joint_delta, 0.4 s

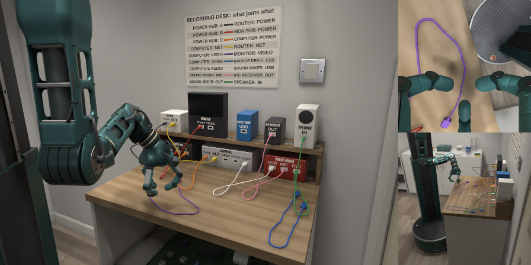R joints -80 -12 113 -38 -88 -111, 190 234 61, 1 0 -100, -99 -14 -1, 34, tips 0 -26 136, 22 13 136, -22 13 136. Torso joints 780. Base. Camera 261 -478 430, 8 96 -26, 100 -8 -2

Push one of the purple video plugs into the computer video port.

R450547457529553424501t500500500i500500500m500501500 B500500500
